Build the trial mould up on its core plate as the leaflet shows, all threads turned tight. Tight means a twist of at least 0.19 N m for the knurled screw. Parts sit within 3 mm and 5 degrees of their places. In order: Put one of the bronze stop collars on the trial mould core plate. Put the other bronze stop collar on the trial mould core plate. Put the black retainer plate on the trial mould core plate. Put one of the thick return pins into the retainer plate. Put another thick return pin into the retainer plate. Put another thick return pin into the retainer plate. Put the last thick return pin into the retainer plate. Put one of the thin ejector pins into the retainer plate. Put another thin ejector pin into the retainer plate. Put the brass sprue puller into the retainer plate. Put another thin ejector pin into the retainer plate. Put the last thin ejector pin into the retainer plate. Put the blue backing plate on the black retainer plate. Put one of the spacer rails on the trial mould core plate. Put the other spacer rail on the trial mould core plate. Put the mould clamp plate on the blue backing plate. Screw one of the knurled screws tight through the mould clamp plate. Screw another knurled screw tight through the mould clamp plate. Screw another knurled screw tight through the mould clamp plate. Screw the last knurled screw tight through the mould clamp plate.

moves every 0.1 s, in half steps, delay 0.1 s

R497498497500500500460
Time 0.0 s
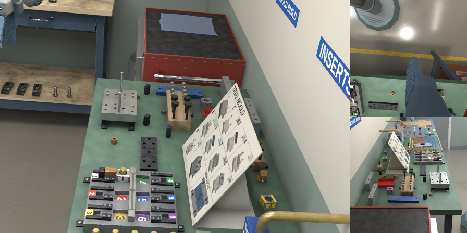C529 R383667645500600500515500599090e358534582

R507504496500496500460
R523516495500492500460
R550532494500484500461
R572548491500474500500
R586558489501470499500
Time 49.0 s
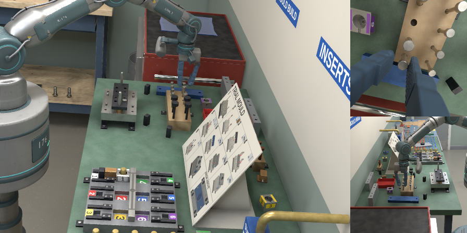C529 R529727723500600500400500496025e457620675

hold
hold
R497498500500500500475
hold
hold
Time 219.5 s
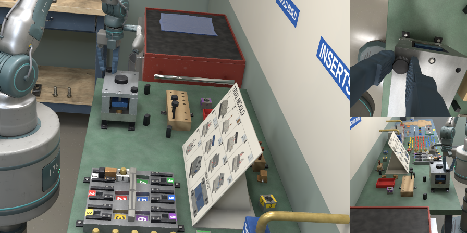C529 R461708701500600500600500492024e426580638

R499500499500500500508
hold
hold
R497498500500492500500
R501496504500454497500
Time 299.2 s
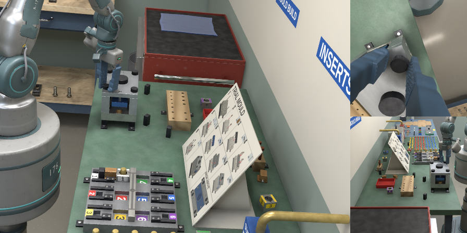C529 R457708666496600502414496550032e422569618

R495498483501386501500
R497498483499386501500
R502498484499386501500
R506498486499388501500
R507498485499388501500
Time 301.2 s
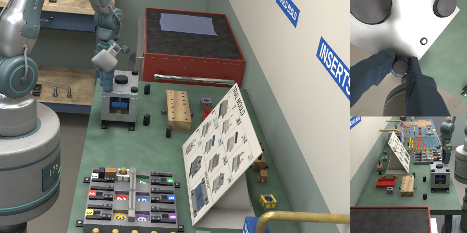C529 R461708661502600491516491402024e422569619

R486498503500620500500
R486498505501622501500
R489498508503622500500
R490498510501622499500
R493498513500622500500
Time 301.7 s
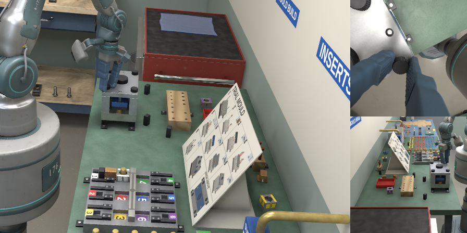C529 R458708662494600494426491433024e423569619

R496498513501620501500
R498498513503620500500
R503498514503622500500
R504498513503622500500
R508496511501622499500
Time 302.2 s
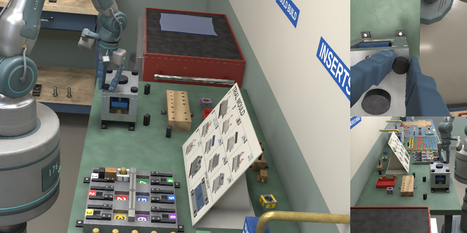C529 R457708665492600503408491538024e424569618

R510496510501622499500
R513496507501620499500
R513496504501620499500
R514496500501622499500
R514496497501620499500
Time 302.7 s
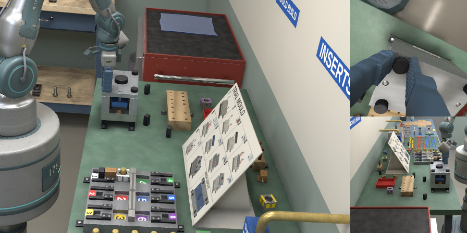C529 R460708667499600508493492599024e422568617

R511496495501616499500
R511496492501616499500
R509496489501614499500
R507496487501614499500
R503496486501616499500
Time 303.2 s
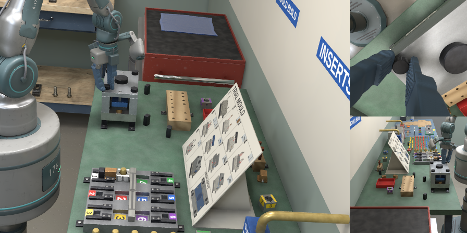C529 R463708666507600504585492553024e421568617

R502496487501604499500
R500496492500568500500
R500496494499534499500
hold
R499496499
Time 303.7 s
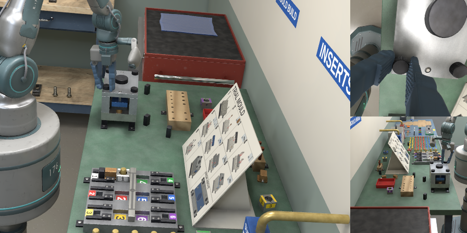C529 R463708664508600499599492490024e421568618

hold
hold
R499496499500500500510
R499496499500500500508
hold
hold
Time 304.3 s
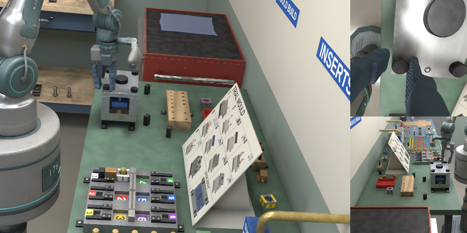C529 R463708664508600499599492490034e421568618

R497498500500482497500
R500498506501436499500
R501498513500398500500
R498498513500386500500
R491498511500386500500
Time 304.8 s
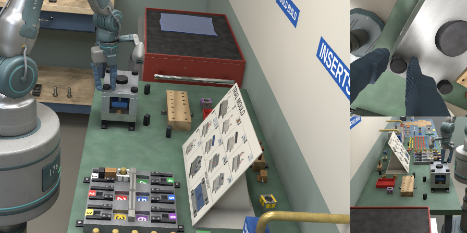C529 R464708666508600503591492541032e422568617

R486498508500386500500
R483498508501386499500
R483498505501384499500
R482498501500380500500
R480498497500380500500
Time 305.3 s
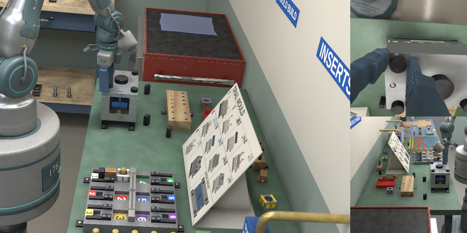C529 R460708668500600508496492600032e422568617

R482498493500380500500
R483496488500380500500
R486496486500380500500
R489498486499382501500
R492498483499382501500
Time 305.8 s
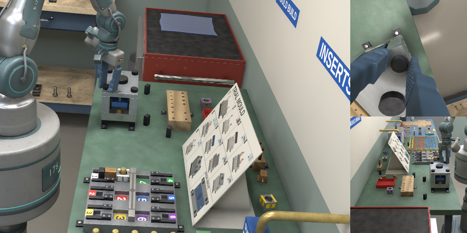C529 R457708666493600504414492550032e423569617

R495498483500380500500
R499498482500380500500
R502498482500380500500
R506498483500382500500
R509498486499382499500
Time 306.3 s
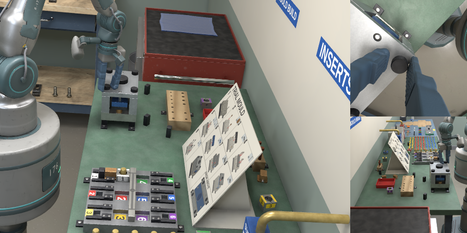C529 R457708661493600495424492435032e423569618

R512496489499382499500
R513496493499380499500
R516498496499380499500
R516498499499382499500
R511498503499392499500
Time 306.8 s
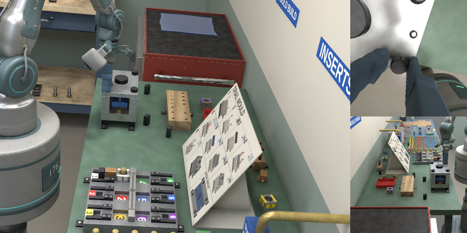C529 R461708660501600491514491401032e423569619

R504496504500424500500
R498498507500460500468
hold
R497498500
hold
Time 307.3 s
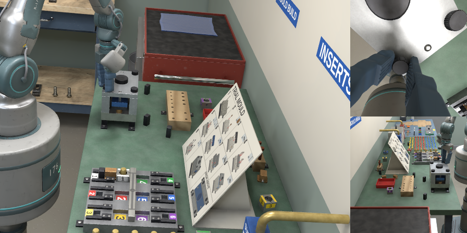C529 R462708661505600493559491420024e422569619

R496498499501512499500
R492498497501554499500
R487498496500598500500
R486498497501618501500
R484498501501620501500
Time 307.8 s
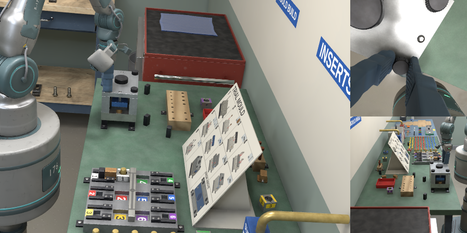C529 R461708661501600491514491401023e422569619

R484498504500620500500
R487496507500620500500
R487496510501622501500
R490496513503622500500
R494496514503620500500
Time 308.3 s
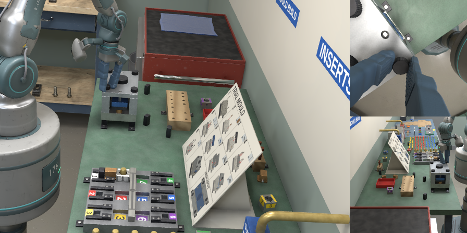C529 R457708662492600496412491454023e424569619

R497496514501620501500
R500496514500620500500
R503496514501622499500
R505496514503622500500
R508496511503620500500
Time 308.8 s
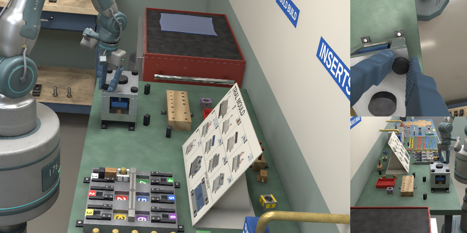C529 R457708665492600504414492550023e424569618

R511496509501620499500
R514496506501622499500
R514496503501622499500
R514496500501620499500
R513496496501618499500
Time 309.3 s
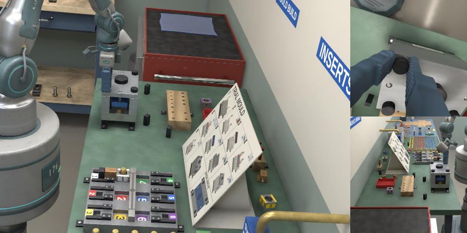C529 R460708667501600508518492598023e422568617

R513496493500616500500
R510496490500614500500
R509496489500614500500
R506496486500616500500
R503496486500614500500
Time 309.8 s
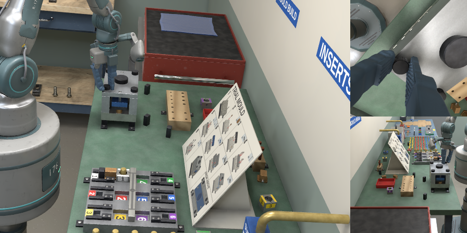C529 R463708665508600503595491531023e421568617

R502496487500584500500
R500496492500546500500
R499496496500518500500
hold
hold
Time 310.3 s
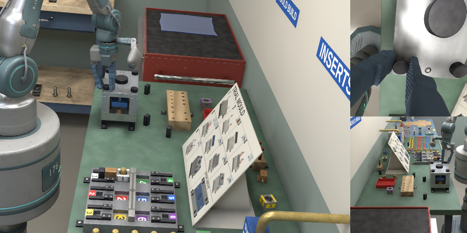C529 R463708664509600500599491490023e421568618

R500496497500500500510
R500496497500500500509
hold
hold
R496498499500494500500
R499500504500454500500
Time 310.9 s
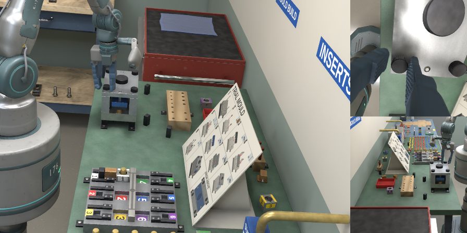C529 R464708664509600500599491490032e421568617

R501500510499410499500
R498498513499388499500
R493498513500386500500
R487498512500386500500
R484498510500386500500
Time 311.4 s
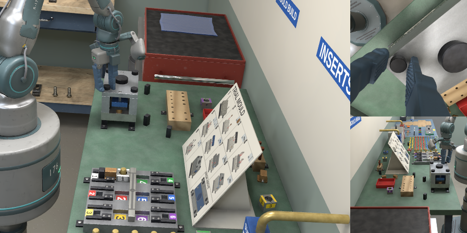C529 R463708667506600505572492569032e422568617

R483498505501384501500
R482498501501382501500
R482498498501380499500
R480498494501380499500
R482498490500380500500
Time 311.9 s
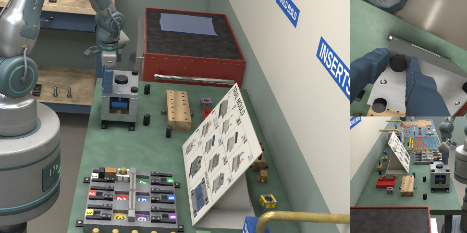C529 R459708668498600508471492595032e422569617

R485498487499380501500
R486498486499382501500
R489498483500382500500
R493498481500380500500
R498498480500380500500
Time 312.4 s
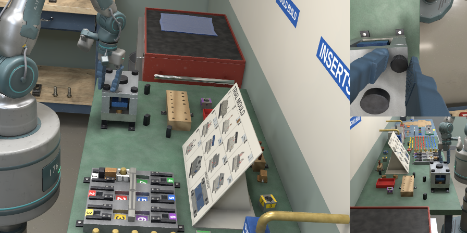C529 R456708665492600502402492517032e423569618

R503498483500380500500
R506498483499380499500
R517498483499380499500
R529496484499380499500
R540498487500380497500
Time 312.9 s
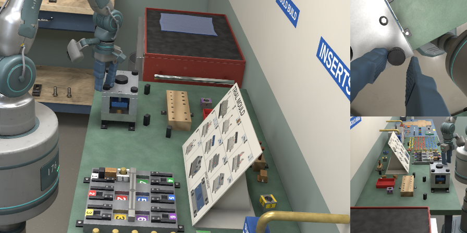C529 R453708661493599492451490413033e423569619

R551498492503378494500
R510500499500516500500 B500500500
R510500502499532499500
hold
hold
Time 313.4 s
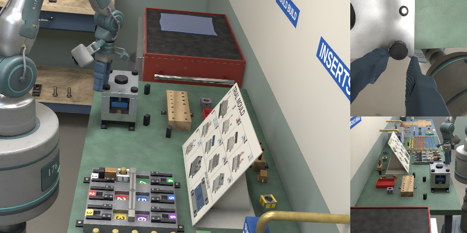C529 R453708660491599491479490403032e423569619

hold
hold
R507500499
hold
R503498500
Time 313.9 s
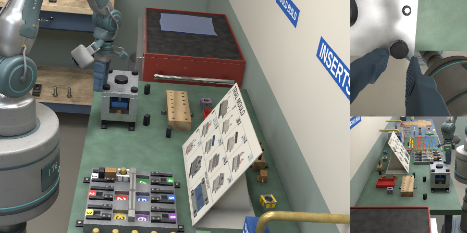C529 R453708660493599491480489403032e422569619

hold
R500498500
R503498500503494497500
R510496502504486496500
R521496499503470494500
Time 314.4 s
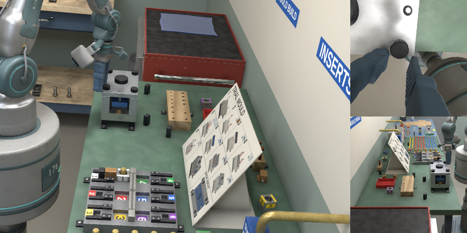C529 R453708660494599491484490402032e421569618

R535496499502452493500
R547496502503438492500
R558496505504432490500
R565496513504436490500
R511502500500500500500 B500500500
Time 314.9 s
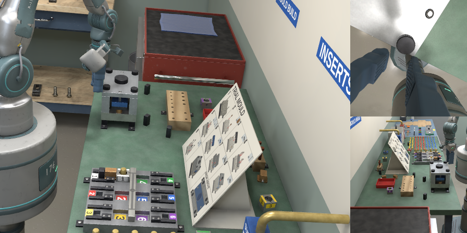C529 R459708660501600492538492408032e422569618

hold
R459502487
hold
hold
R497500500500500503468
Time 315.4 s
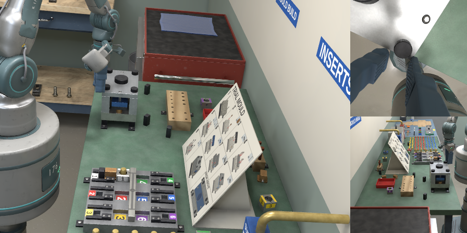C529 R455708658498599490527491404032e420568618

R499498499
R503494500500498500500
R507494502501496499500
R518494502503494497500
R525496500503494497500
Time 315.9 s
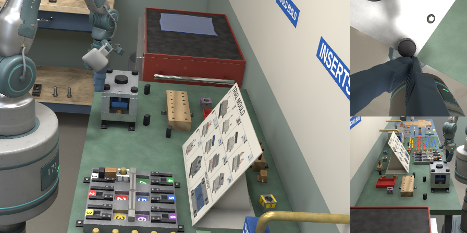C529 R454708659498599490532491406000e421568618

R527498505504494496500
R518500502503494497500
R511500503501492496500
R510500504500492497500
R510500504500492497500
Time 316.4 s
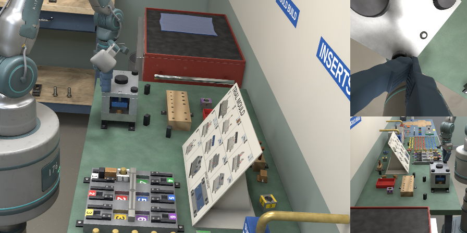C529 R460708660501600491537492408000e422569618

R507504504
R501506504
hold
hold
R499502501500496500500
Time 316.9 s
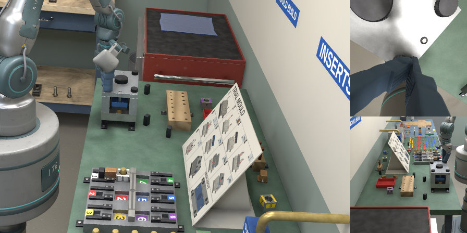C529 R461708660502600491540491409000e422569619

R499500501500494500500
R500498500501492499500
R499496499501490499500
R499494499500490500500
R497490497500492500500
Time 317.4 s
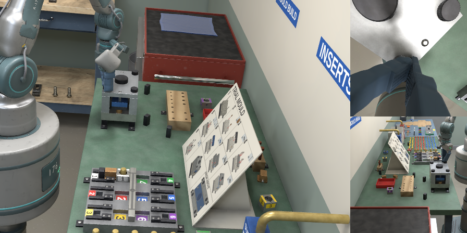C529 R462708661503600492547491412000e422569618

R499490496500492500500
R499490496500490500500
R499492499500492500500
R499494499500494500532
R499496499
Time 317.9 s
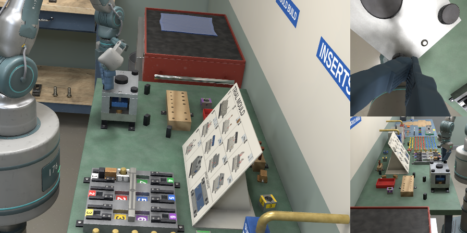C529 R462706660503600492553492416000e421568617

hold
hold
hold
R497504500500500500500
hold
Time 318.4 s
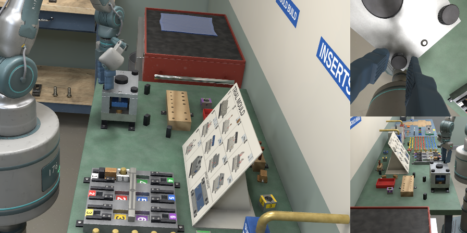C529 R462706661503600492554492416032e421568617

R497506497
R496512499
R496514501
R496508504
hold
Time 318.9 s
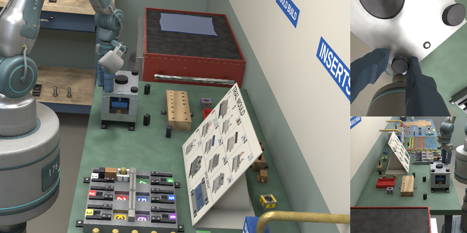C529 R462708661503600492554492416032e422569619

R496502501500500500468
hold
hold
hold
hold
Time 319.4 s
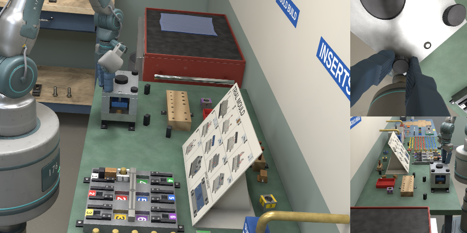C529 R462708661504600492554491416024e422569619

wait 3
R492502497501544501500
R487502496501590501500
R483502497499608501500
R484502498499610501500
R484502501499610501500
